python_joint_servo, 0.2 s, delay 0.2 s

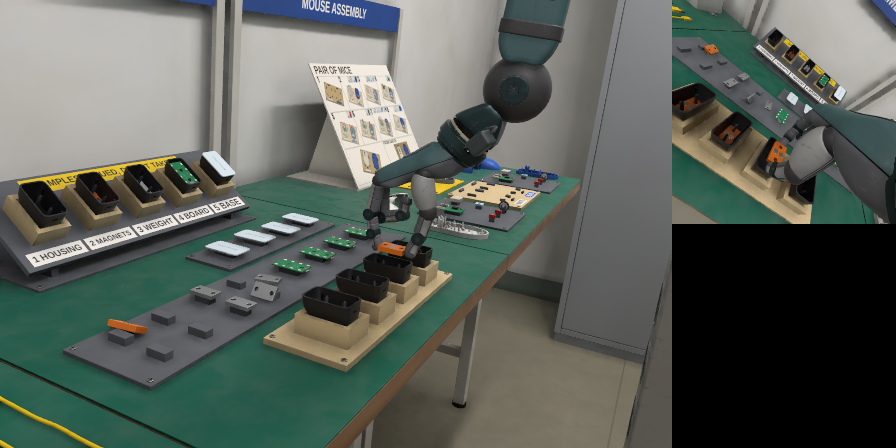R joints 83 44 130 -33 9, 134 -446 74, 9 -1 -100, 0 -100 1, 17, tips 15 24 124, 15 69 126, 7 44 65. Torso joints 729. Base. Camera 841 -167 310, -86 -44 -28, -48 88 8
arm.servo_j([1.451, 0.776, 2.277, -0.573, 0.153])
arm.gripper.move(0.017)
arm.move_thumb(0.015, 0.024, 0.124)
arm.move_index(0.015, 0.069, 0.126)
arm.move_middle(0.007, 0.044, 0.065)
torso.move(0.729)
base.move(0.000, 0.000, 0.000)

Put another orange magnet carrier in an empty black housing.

arm.servo_j([1.449, 0.807, 2.272, -0.606, 0.160])
arm.gripper.move(0.002)
arm.move_thumb(0.015, 0.032, 0.122)
arm.move_index(0.016, 0.061, 0.124)
